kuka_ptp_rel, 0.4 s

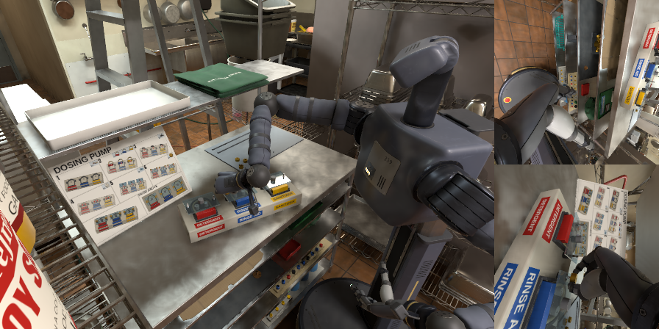R joints 95 29 -114 106 45 -103 72, 547 -224 102, -7 -68 -73, 99 -12 1, 8, tips 15 30 125, 16 62 125, 7 44 67, -10 41 60, -21 41 54. L joints -53 23 28 138 91 -79 61, 193 176 52, -13 -99 -5, -51 3 86, 96, tips 15 12 123, 21 -106 124, 4 -106 125, -13 -107 122, -28 -104 102. Torso joints 729. Base. Camera 608 601 771, -14 -82 -56, -98 18 -1

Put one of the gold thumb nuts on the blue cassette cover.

R: PTP_REL {A1 0.01, A2 -0.01, A3 0.00, A4 0.05, A5 0.01, A6 -0.04, A7 0.03}
R: GRIP(13.4)
R: SET_thumb({thumb_x -0.1, thumb_y -8.2, thumb_z 1.1})
R: SET_index({index_x -0.3, index_y 7.1, index_z 1.0})
L: PTP_REL {A1 -0.04, A2 -0.02, A3 0.04, A4 0.00, A5 0.03, A6 -0.01, A7 -0.06}
